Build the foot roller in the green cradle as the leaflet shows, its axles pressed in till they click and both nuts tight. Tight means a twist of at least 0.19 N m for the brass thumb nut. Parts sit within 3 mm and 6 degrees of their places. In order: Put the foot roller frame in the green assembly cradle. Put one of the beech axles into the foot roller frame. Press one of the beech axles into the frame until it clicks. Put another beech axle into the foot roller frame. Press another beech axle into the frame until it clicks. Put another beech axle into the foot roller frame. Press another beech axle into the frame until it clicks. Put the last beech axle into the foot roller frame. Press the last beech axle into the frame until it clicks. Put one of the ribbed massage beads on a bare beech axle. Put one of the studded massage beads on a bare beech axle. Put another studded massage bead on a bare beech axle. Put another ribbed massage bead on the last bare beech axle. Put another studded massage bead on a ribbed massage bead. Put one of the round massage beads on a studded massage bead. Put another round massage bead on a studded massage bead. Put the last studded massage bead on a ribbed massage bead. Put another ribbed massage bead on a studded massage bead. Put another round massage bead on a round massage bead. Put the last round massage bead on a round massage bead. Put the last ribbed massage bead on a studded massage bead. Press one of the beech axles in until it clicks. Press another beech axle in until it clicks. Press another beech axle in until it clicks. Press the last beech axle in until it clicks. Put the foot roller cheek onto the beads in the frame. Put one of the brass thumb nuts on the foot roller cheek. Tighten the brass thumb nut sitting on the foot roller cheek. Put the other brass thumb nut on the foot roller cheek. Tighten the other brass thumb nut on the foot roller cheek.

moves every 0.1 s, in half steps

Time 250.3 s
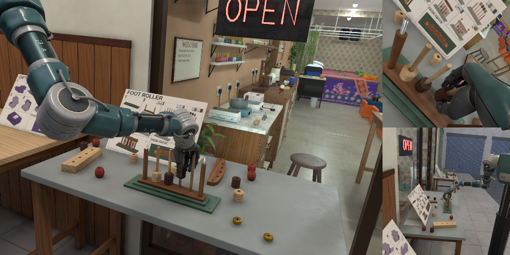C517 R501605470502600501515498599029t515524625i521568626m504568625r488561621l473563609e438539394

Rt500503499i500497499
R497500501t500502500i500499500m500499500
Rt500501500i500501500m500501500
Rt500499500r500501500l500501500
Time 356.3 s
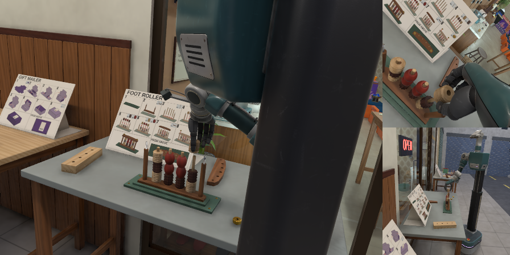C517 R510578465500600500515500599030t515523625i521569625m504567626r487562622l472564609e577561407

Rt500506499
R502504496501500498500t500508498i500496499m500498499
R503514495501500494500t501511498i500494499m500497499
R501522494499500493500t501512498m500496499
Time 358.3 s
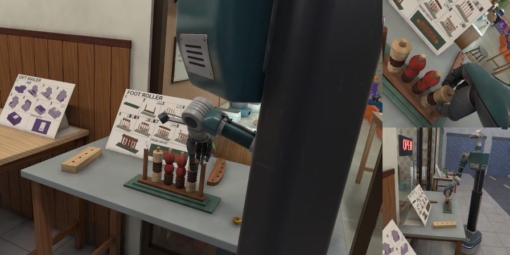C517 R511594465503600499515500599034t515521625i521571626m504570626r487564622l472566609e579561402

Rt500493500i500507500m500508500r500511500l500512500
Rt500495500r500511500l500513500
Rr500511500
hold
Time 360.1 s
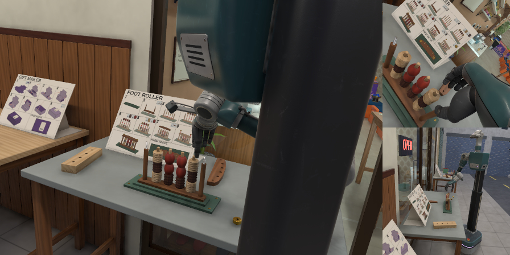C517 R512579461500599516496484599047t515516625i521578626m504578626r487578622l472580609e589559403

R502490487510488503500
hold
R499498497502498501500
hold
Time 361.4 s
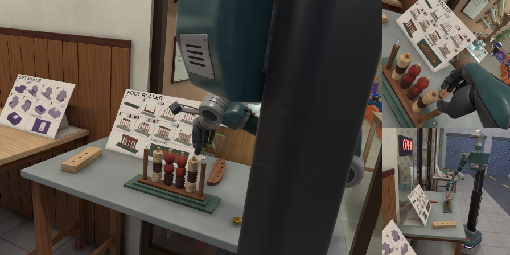C517 R512578460498598519493481598023t515528624i521565626m504566625r487565622l472567609e593557402

Rt501509498i500495499m500497499
Rt500501500i500499500m500499500
R499504497t500503499i500498499m500499500
R499512497t499496501i500503500
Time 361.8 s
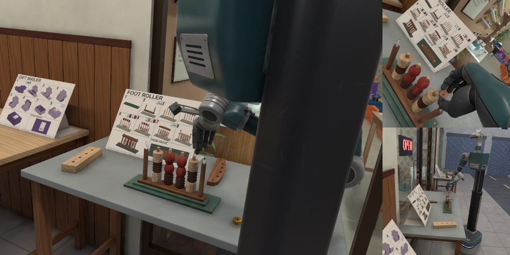C517 R512579460498598519493480598016t515532623i521562625m504565625r487565622l472567609e593557402

R499518497
R501520498
R501520498
R501520498
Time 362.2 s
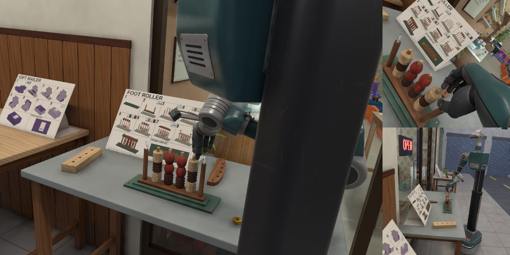C517 R513583460498598519493480598020t515529624i521565625m504564625r487565622l472567609e593557401

R499520497
R499516497e505498503
R499514497
R499520497
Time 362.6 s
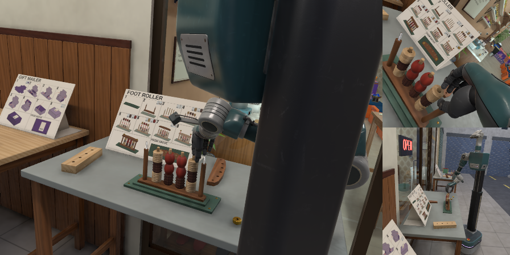C517 R512585460498598520493479598021t515529624i521566625m504564625r487565622l472567609e594557401

R499522497i500499501
hold
hold
hold
R501502498
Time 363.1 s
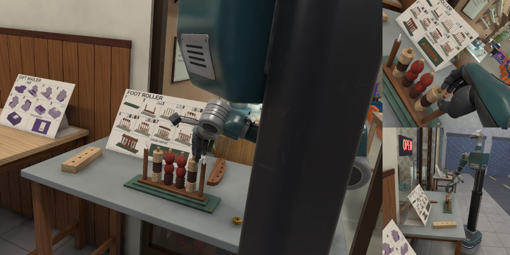C517 R512585461497598522493478597020t515529624i521565625m504564625r487565622l472567609e594557400

R496486498
R480478510
R462478519
R454492522
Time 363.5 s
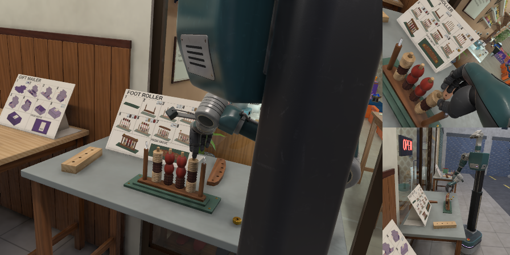C517 R509581463498598520493480598020t515529624i521565626m504564625r487565622l472567609e589559403

R457504521
R472512513
R488518506e495500506
R499518497e505498503
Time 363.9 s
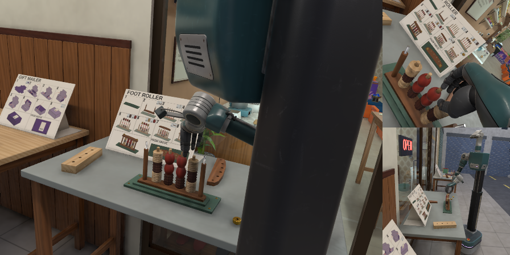C517 R503584466499598519492481598020t515529624i521565626m504564625r487565622l472567609e583560406

R501516498
R500518496
R500524496
hold
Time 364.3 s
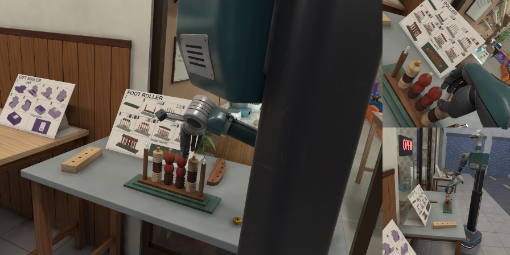C517 R503584466497598521493478597021t515529624i521565625m504564625r487565622l472567609e584560405

R502524496
hold
hold
hold
R502502496
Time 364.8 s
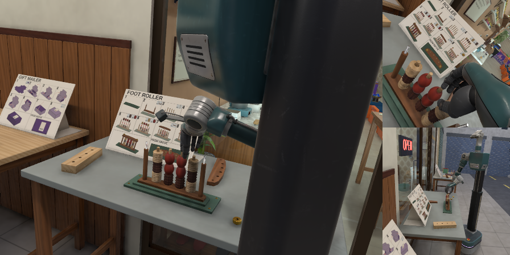C517 R503584466497598522493478597021t515529624i521565625m504564625r487565622l472567609e584560405

R496482498
R475478510i500498499
R453482520
R448498520
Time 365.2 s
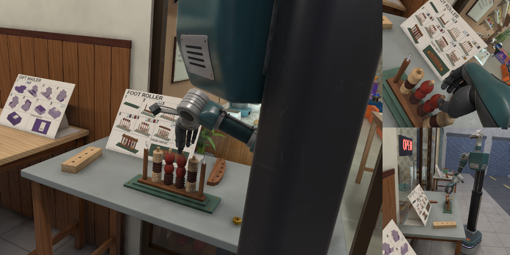C517 R497581469498598520493480598020t515529624i521564625m504564625r487565622l472567609e578560408

R456508517i500501500
R474514508
R491514500
R500514496
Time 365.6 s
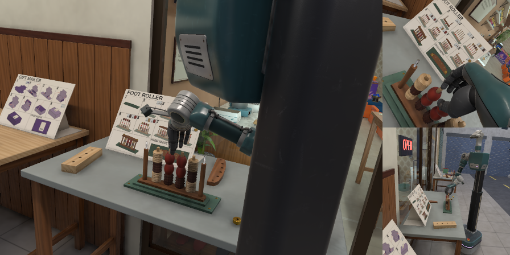C517 R493584471499598520492480598021t515529624i521565625m504564625r487565622l472567609e573561409

R503514495e508498502
R503520495
R502524496
R502526496i500498501
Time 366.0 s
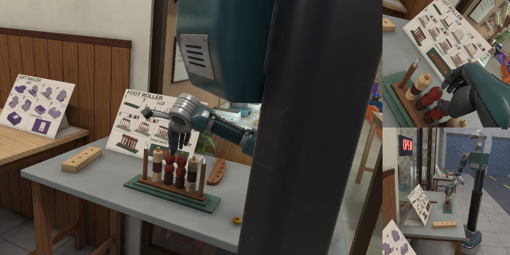C517 R493585471497598521493479597021t515529624i521567625m504564625r487565622l472567609e574560409

hold
hold
R502500496i500497500
R497484496
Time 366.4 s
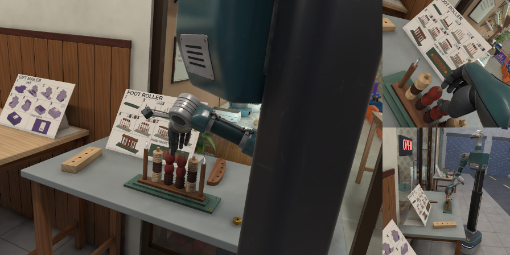C517 R493584470498598520492479598021t515529624i521566626m504564625r487565622l472567609e574561409

R479478503
R460480505
R448492506i500501500
R450500507500502500500
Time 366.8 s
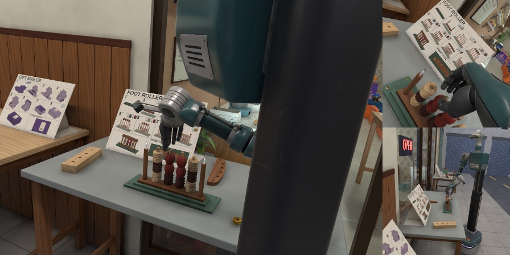C517 R485582472499598519492481598020t515529624i521564625m504564625r487565622l472567609e566561412

R467510504
R488516501
R500516500
R502512501e508498506
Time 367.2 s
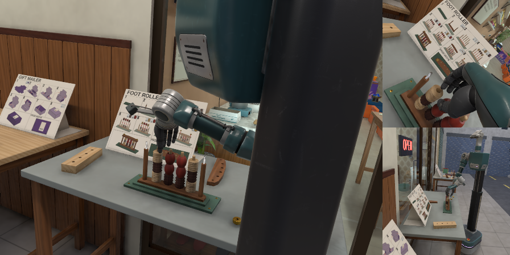C517 R482584473498598520493480598021t515529624i521565625m504564625r487565622l472567609e562561412

R502510501
R501514503
R500520500
R499524497
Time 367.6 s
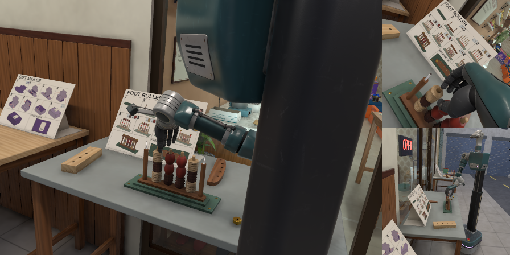C517 R482584474498598521493479597021t515529624i521565625m504564625r487565622l472567609e563560413

R501526494
hold
Ri500498500
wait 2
R502504496t500493500i500504500m500507500r500506500l500507500
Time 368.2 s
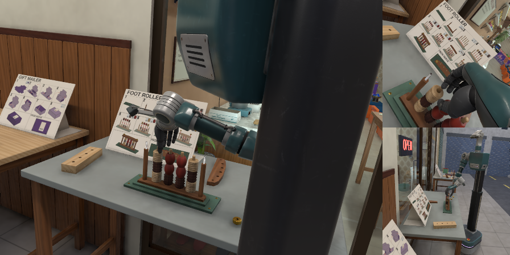C517 R482584474497597522494478597021t515529624i521566625m504564625r487565622l472567609e563560413

R504484497t500488500i499512500m500512500r500511500l500512500
R512462497495500497500t500488500i499515500m500512500r500511500l500512500
R525448494i500509500r500508500
R557456487494500499500i501502500
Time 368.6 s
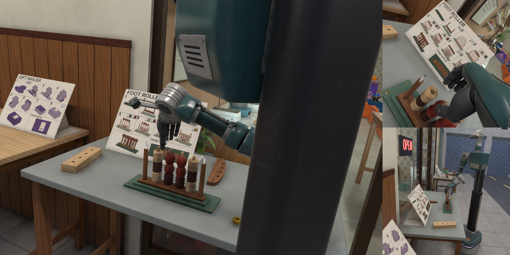C517 R485578474499598519493481598046t515517624i520579625m504577625r487577622l472580610e564560413

R583470484492500498500e567496499
R596478484490500497500e582492495
R594480485490500497500e579490491
R578482486492500498500
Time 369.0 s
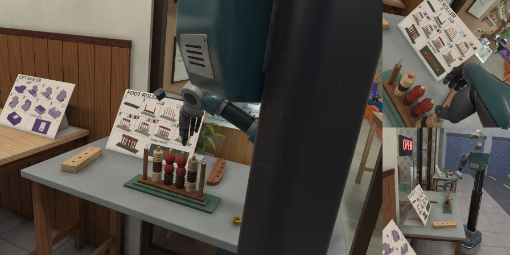C517 R503573471499599513493487599047t515516624i521578625m504578625r487578622l472580610e579559412

R559486488494500499500
R532492493
hold
hold
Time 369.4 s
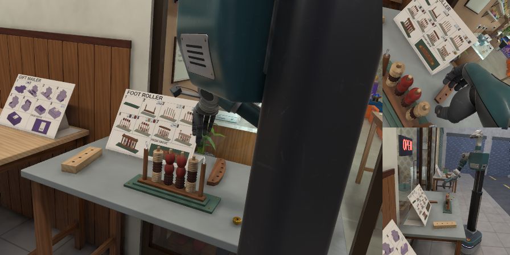C517 R512572469499600510493490599047t515516624i521578625m504578625r487578622l472580610e586558410

hold
R499498497
R502500501500496500500t500497500i500502500m500503500r500503500l501503500
R512510517498486499500t500492500i500508500m500508500r500508500l501508500
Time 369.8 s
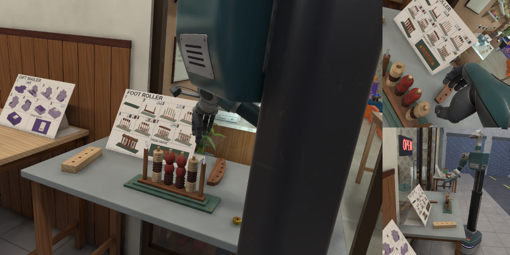C517 R512572470499600510492490599048t515516624i521578625m504578625r487579622l472581610e586557411

R523526540496470498500t500486500i500513500m500513500r500513500l500512498
R537548566495452497500t500484500i500515500m500515500r500515500l500512497
R548564585494436499500l500509497
R556570596492430498500l500505498
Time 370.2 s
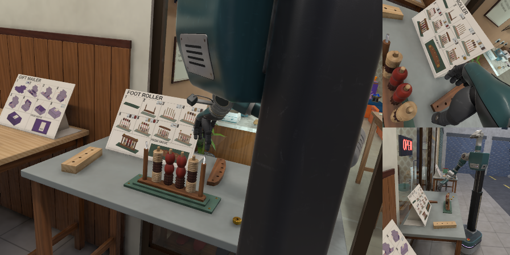C517 R517579479499600506467494594077t515501624i521593625m504593625r487593622l472594607e601549417

R558570596495430497500
R553564592496436498500
R549558583496440498500
R546554580497444496500
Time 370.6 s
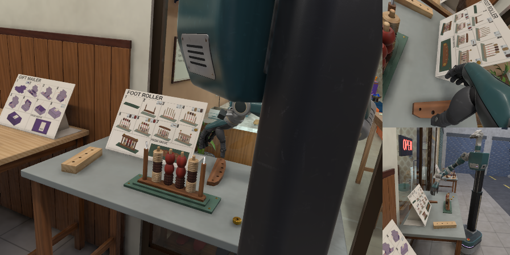C517 R530595500500600500423500564083t515497624i521595625m504595625r487596622l473596607e609535430

R547556578498446495500
R544556574498448495500
R534550558499458497500
R520542536501470498500
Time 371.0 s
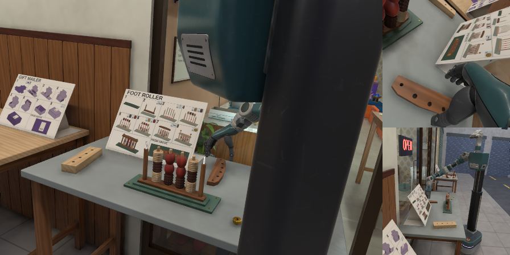C517 R539607515503600498406504533083t515497624i521595625m504595625r487596622l473596607e598533442

R510526516501484498500
hold
hold
hold
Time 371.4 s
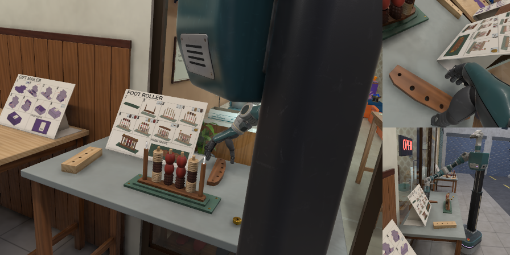C517 R540610518504600498404504526083t515497624i521595625m504595625r487596622l473596607e593533444

R500522500501496498500t500503500i500497500m500497500r500499500l500498501
R499542502501494498500t500508500i500492500m500492500r500493500l500493503
R498550499t500512500i500488500m500487500r500489500l500489502
R499544497t500512500i500488500m500488500r500489500l500489501
